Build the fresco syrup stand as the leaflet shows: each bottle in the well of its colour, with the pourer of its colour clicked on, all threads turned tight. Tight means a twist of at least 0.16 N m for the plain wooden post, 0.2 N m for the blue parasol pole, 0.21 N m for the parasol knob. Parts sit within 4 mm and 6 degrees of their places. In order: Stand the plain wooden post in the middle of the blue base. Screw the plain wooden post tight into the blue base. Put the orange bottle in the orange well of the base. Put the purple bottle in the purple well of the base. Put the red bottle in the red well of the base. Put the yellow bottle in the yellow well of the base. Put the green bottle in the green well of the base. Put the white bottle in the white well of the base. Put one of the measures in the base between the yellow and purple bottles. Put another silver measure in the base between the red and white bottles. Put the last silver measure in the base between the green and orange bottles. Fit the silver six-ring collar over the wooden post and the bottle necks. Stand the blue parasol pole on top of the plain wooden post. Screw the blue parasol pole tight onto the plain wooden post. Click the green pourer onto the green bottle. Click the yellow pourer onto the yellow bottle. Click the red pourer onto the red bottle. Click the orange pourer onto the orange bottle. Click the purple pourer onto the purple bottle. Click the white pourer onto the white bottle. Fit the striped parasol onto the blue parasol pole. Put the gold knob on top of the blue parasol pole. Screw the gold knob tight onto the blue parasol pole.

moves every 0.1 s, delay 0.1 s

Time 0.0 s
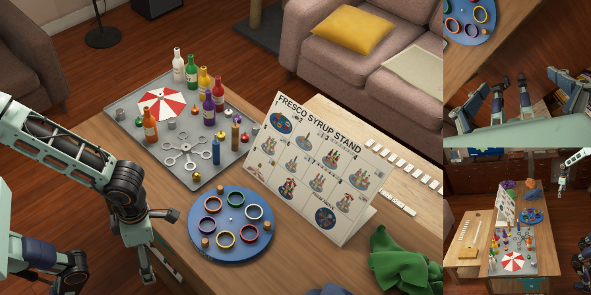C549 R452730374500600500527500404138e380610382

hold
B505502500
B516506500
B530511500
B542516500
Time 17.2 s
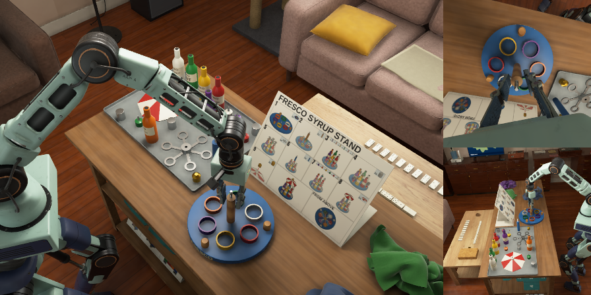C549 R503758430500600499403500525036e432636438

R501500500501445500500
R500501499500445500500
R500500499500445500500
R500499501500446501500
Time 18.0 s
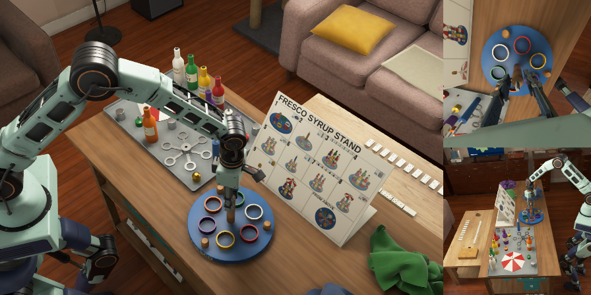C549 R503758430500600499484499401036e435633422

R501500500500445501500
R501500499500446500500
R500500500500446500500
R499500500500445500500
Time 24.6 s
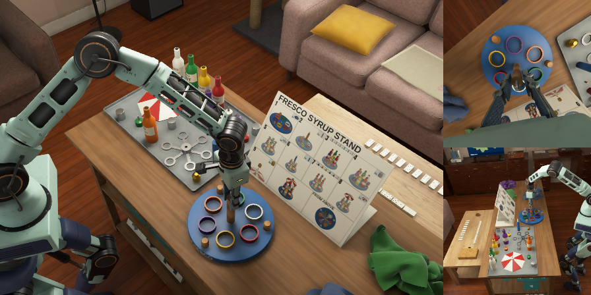C549 R503757430500600500456500590037e431639444

R500501500500488500500
R500500500500466500500
R500500499500450500500
R501500499500446500500
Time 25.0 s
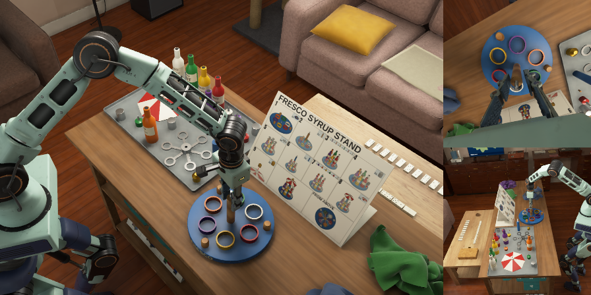C549 R503758430500600500428500569037e431637440

R500500500500446500500
R500500500500445500500
R500499500500446500500
R500499500500446500500
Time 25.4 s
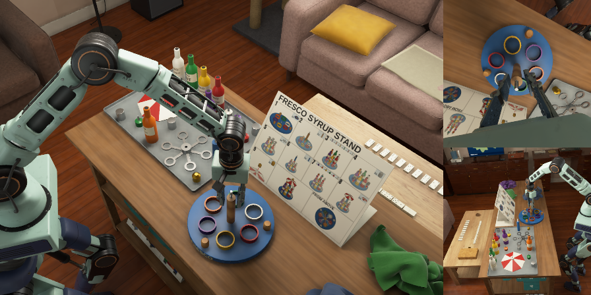C549 R503758430500600500400500504037e432635434

R500500500500445500500
R500500499500445500500
R500500500500445501500
R500500500500445501500
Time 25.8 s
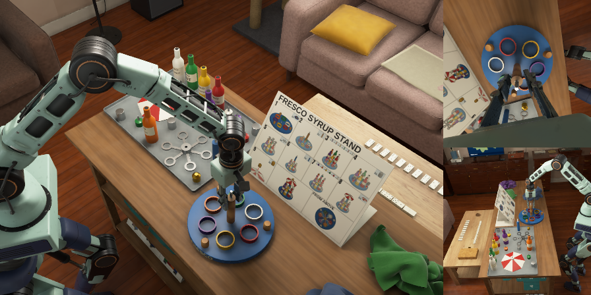C549 R503757430500600500430500429037e434633427

R500500500500446500500
R500500499500445500500
R500500500500445500500
R500500500500446500500
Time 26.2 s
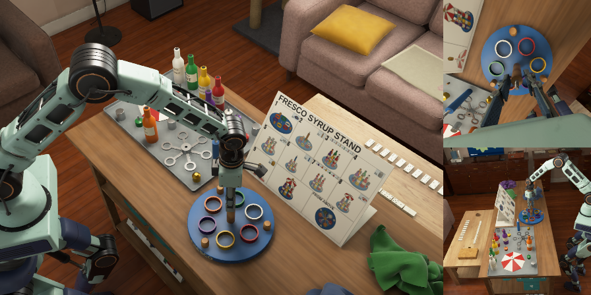C549 R503758430500600499517499401037e436632417

R500500500500447500500
R500500500500446500500
R500500500500446501500
R500500500500446501500
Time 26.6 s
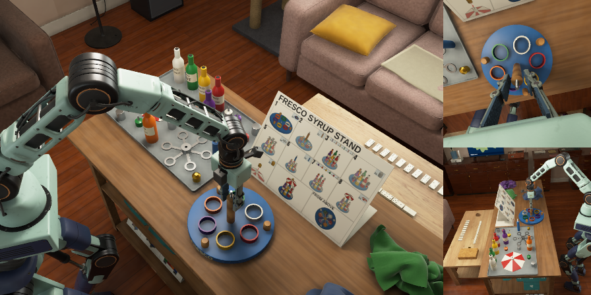C549 R503757430500600500578500437037e436632412

R500500500500446500500
R500501500500445500500
R500501500500446500500
R500500499500446500500
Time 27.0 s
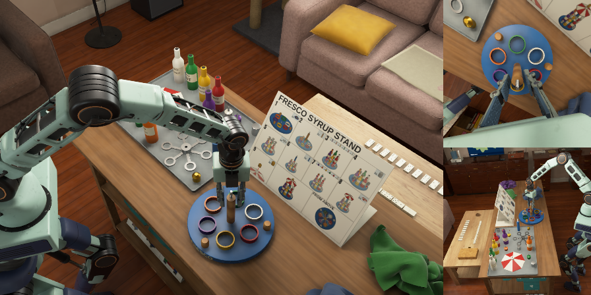C549 R503757430500600499599500515036e438634404

R500500499500445501500
R500500500500445501500
R500500500500445500500
R499500500500445500500
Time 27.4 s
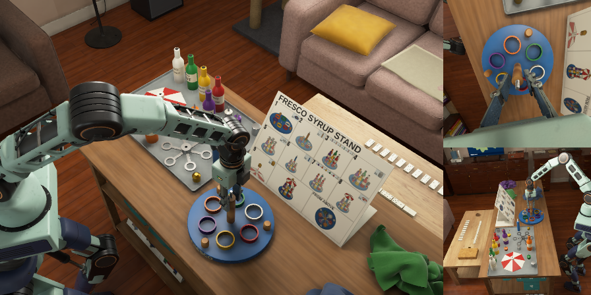C549 R503757430500600499547501589037e440637394

R500500500500458500500
R501500500500481500500
R500500500500496500500
hold
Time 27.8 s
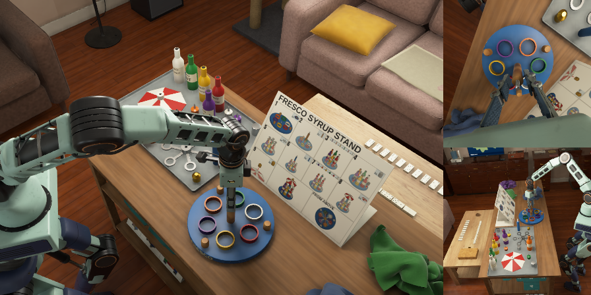C549 R503757430500600499499501600037e441639391

R500500500500500500463
hold
hold
hold
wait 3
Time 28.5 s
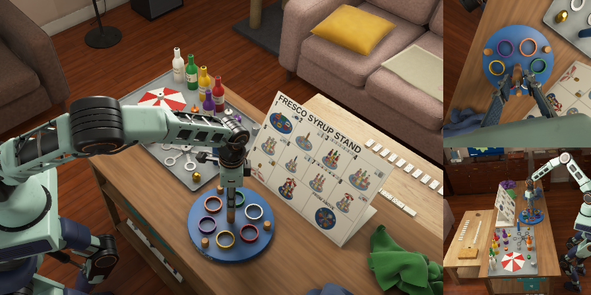C549 R503757430500600499499501600025e441639391

hold
hold
hold
R500500499500513500500
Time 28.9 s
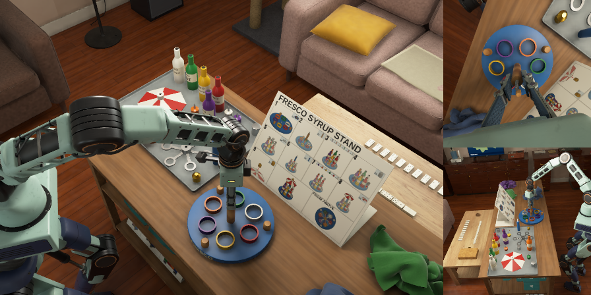C549 R503757430500600499499501600024e441639391

R500500499500535500500
R500500499500550500500
R500500499500554500500
R500500499500555500500
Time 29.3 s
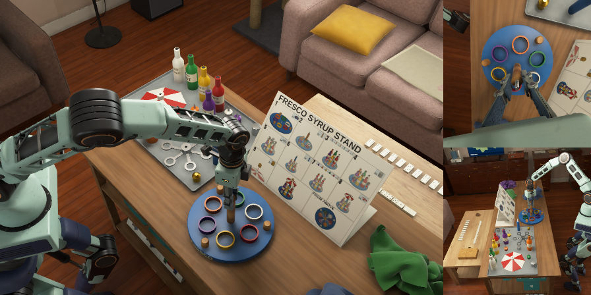C549 R503757430499600500551501586024e440636397

R500500499500556499500
R499500499500556499500
R500500499499556499500
R500500499499555500500
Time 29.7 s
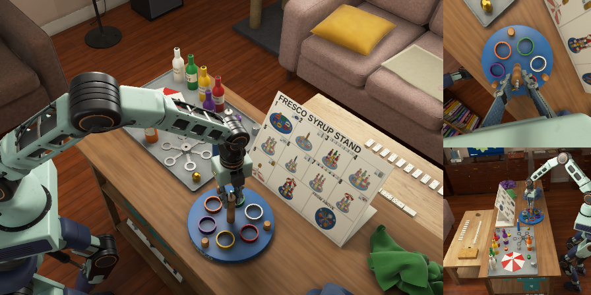C549 R503757430499600500595501530024e439634402

R500500499500556500500
R499500499499555499500
R499500500499556500500
R499500499499555500500
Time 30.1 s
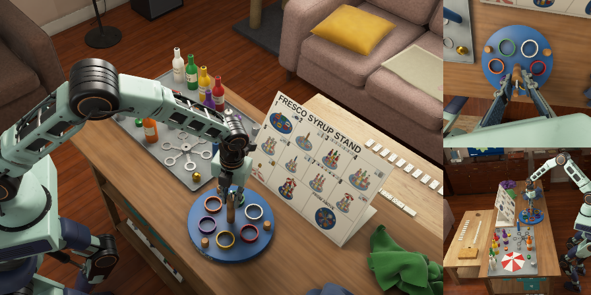C549 R503758430500600500586500450024e437633410

R499500500499554500500
R499500500499554500500
R499500500499555500500
R499500500499554500500
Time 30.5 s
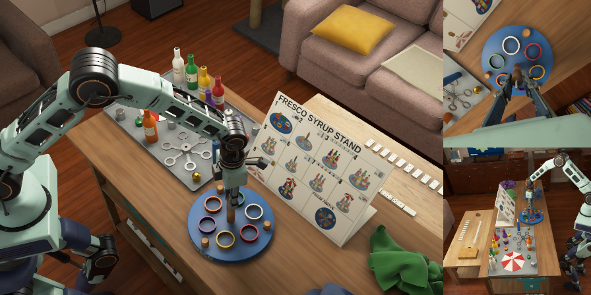C549 R503758430500600500520500402024e436632418

R499500500499554500500
R499500500499555500500
R499499500499555500500
R499499500499554500500
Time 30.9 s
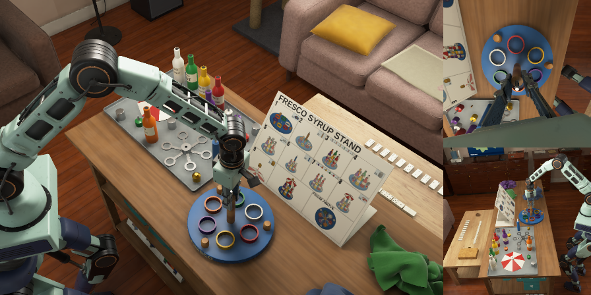C549 R503758430500600500441500419024e434633426

R499499500499555500500
R499499500500555500500
R499499500500555500500
R499499500499555500500
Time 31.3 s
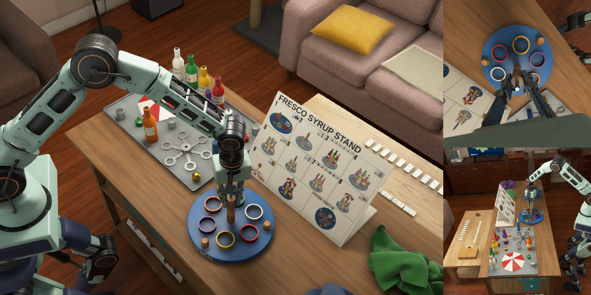C549 R503758430500600500401500489024e433635433

R500499500499554500500
R500499500500555500500
R499499500500555500500
R499499501500543500500
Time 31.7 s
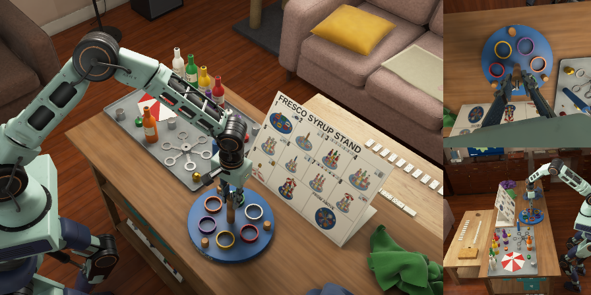C549 R503758430500600500425500566024e431638441

R500499500499519500500
hold
R500499500500500500500
hold
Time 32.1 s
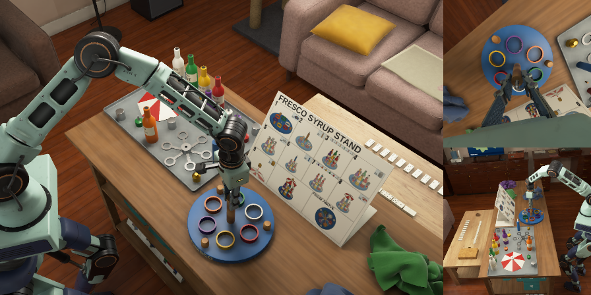C549 R503758430500600500456500590024e431639444

hold
R500499500500500500512
hold
hold
hold
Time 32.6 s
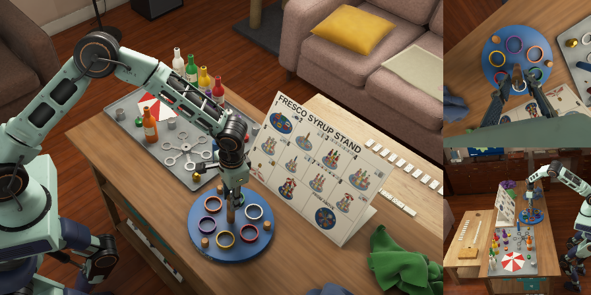C549 R503757430500600500456500590037e431639444

R499500500500487500500
R499500500500465500500
R500500500500451500500
R501500500500446500500
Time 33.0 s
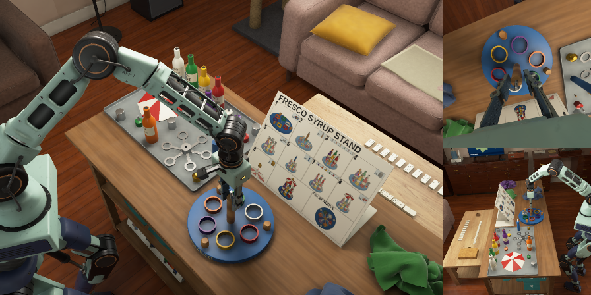C549 R503758430500600500421500561036e431637440

R501500500500446500500
R500500499500446500500
R500500499500446500500
R499500500500445500500
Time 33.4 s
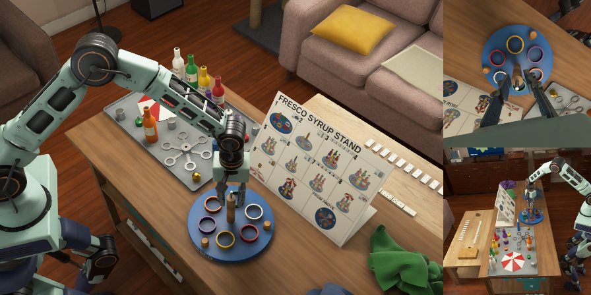C549 R503758430500600500401500483036e433634433

R500500500500445500500
R500499500500446500500
R500500500500445501500
R500500500499446501500
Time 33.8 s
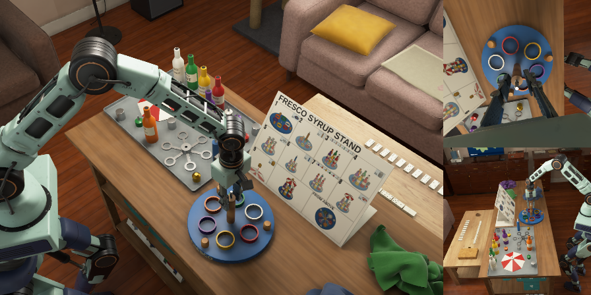C549 R503757430500600500438500422036e434633427

R500500500500446500500
R500500500500446500500
R500500499500446500500
R500500500500445500500
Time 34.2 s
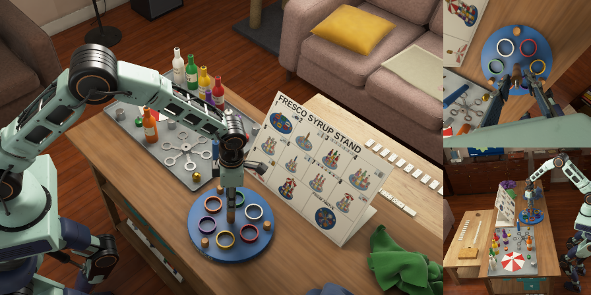C549 R503758430500600499516499401036e435632419

R500500500500446501500
R500500500500447501500
R500500500500446500500
R500500499500445500500
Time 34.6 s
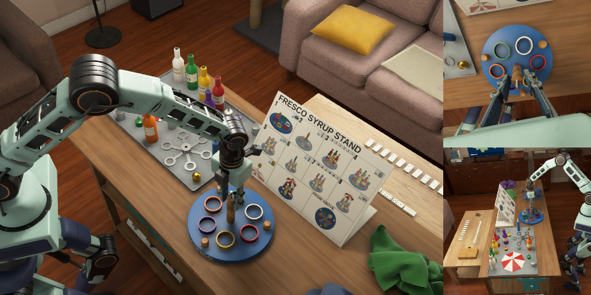C549 R503757430500600499584500445036e437633412

R500500500500446501500
R500501500500445501500
R500501500500445500500
R500500500500446500500
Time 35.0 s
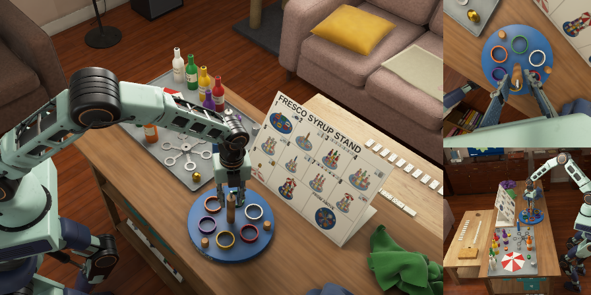C549 R503758430500600499597501526036e438634404

R500500500500447501500
R500500500500446501500
R500500500500445500500
R499500500500446500500
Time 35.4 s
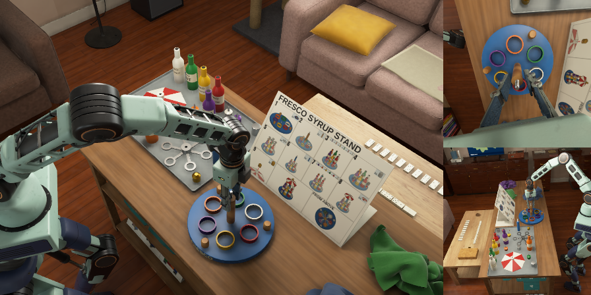C549 R503757430500600499547501588036e440637397

R500501499500457500500
R500500499501480500500
hold
R500500500500500500500
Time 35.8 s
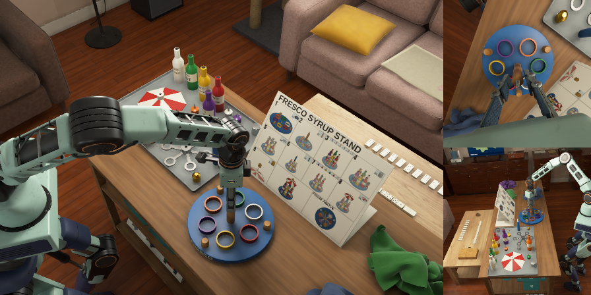C549 R503757430500600500499500600036e441639391

R500500501500500500463
hold
R500500500
hold
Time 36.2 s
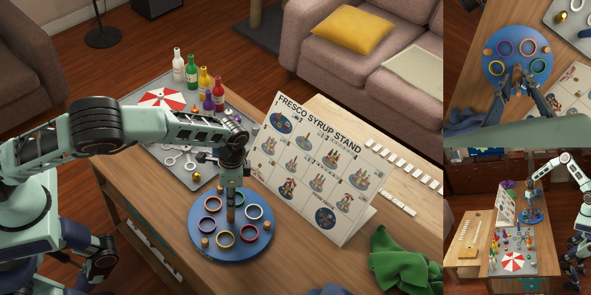C549 R503757430500600500499500600025e440639391

hold
hold
R500500499500513500500
R500500499500535500500
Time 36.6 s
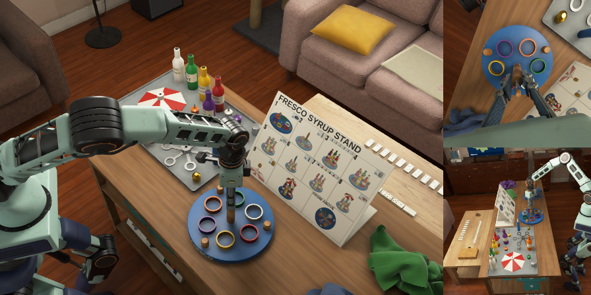C549 R503757430500600500507500600024e440638392

R500500499500550500500
R500500499500555500500
R500500499500554500500
R500500499499555500500
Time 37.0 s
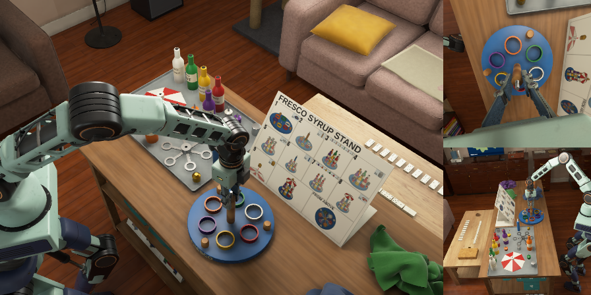C549 R503757430500600500568500573024e439636397

R500500499499555500500
R500500499499555500500
R500500499499554500500
R500500499499555500500
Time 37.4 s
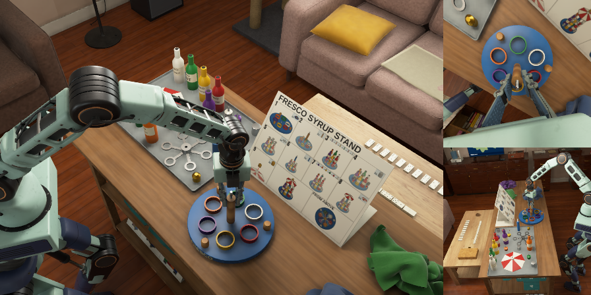C549 R503758430500600500599500489024e438633406

R499500499499555500500
R499500499500554500500
R499500499500554500500
R499500499499555500500
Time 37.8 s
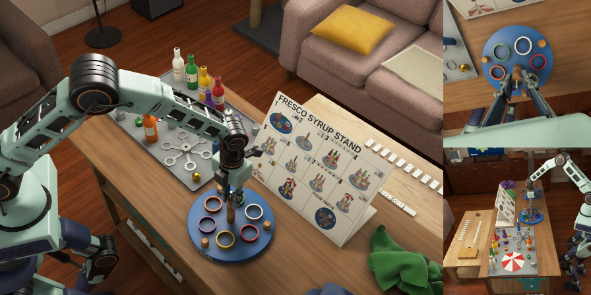C549 R503758430500600500566500425024e437633412

R499500499499554500500
R499500499499554500500
R499500500500554500500
R499500500500554500500
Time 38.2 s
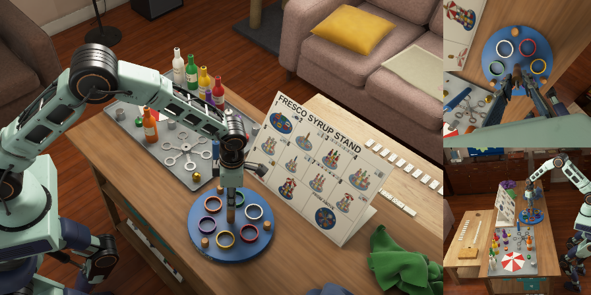C549 R503758430500600500489500401024e435632420

R499500500500555500500
R499499500500555500500
R499499500500555500500
R499499501500555500500
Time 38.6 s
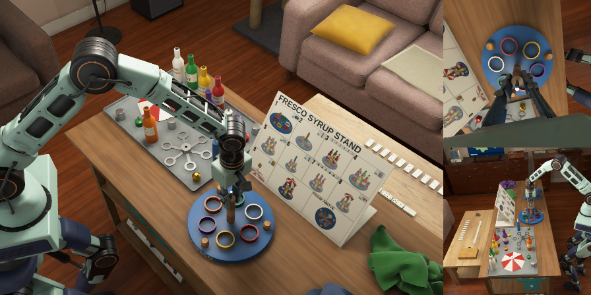C549 R503758430500600500419500441024e434633427

R499499501500555500500
R499499501499555500500
R499499501499554500500
R500499501500555500500
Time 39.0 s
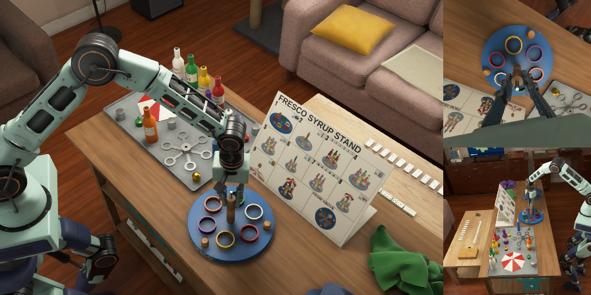C549 R503758430500600500402500520024e432635435

R500499501500555500500
R500499501500555500500
R500499501500542500500
R500499501500520500500
